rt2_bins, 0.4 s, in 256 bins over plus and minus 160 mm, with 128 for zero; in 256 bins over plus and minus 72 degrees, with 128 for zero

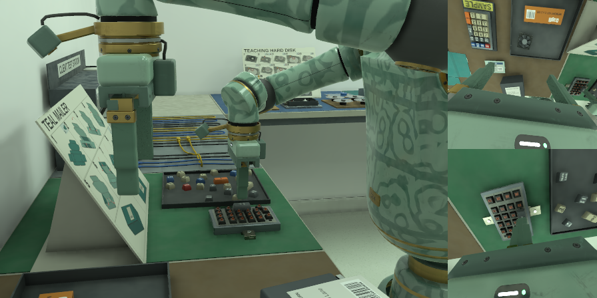R 427 -36 58, 1 0 -100, 12 -99 0, 0. L 575 385 257, 0 0 -100, 0 -100 0, 110. Base. Camera 496 866 408, -3 -96 -27, -100 3 0

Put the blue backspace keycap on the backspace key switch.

0 130 126 130 128 128 128 255 128 128 128 128 128 128 0 128 128 128
